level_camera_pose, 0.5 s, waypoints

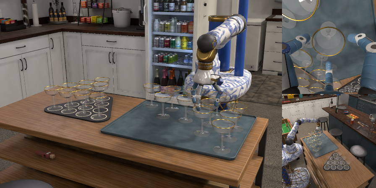R 249 489 1366, -2 100 0, -100 -2 -2, 90, tips 0 -53 146, 46 27 147, -46 27 146. Base. Camera 633, -1 31 95, 100 2 0
R562622592498600500400498498090t500500500i500500500m500500500 B500500500

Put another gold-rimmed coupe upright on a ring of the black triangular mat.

R562627592498600500400498497095t500497500i502501500m497501500
